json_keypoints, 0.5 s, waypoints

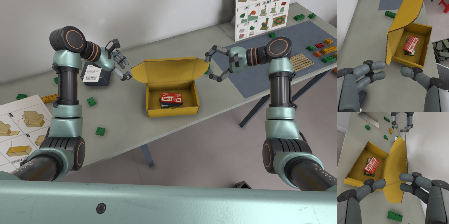R 604 -132 232, 23 83 -51, 72 21 66, 26, tips 0 -22 129, 12 21 130, -12 21 131. L 592 180 214, 33 -50 -80, -90 -42 -11, 28, tips 0 24 129, 12 -22 131, -12 -22 130. Base. Head 2 60. Camera 121 2 707, 50 2 -87, 3 -100 0
{"right": {"points": [577.0, -231.2, 293.3, 587.9, -136.8, 216.6, 620.9, -127.2, 246.6], "thumb": [0.0, -21.9, 129.2], "index": [11.5, 20.6, 130.4], "middle": [-11.5, 21.2, 130.6]}, "left": {"points": [552.4, 240.1, 310.2, 570.1, 170.1, 211.3, 613.5, 190.6, 216.4], "thumb": [0.0, 23.6, 129.2], "index": [11.5, -21.8, 130.8], "middle": [-11.5, -21.6, 130.3]}, "base": [0.0, 0.0, 0.000], "head": [0.034, 1.047]}

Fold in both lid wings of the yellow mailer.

{"right": {"points": [595.8, -236.1, 306.8, 608.0, -161.7, 210.7, 650.9, -164.7, 224.5], "index": [11.5, 20.7, 130.3], "middle": [-11.5, 21.0, 130.1]}, "left": {"points": [552.0, 240.1, 310.1, 569.2, 170.1, 211.0, 613.5, 191.2, 216.1], "thumb": [0.0, 24.2, 129.4], "index": [11.5, -21.7, 130.9], "middle": [-11.5, -22.2, 130.5]}, "base": [0.1, 0.2, 0.000]}
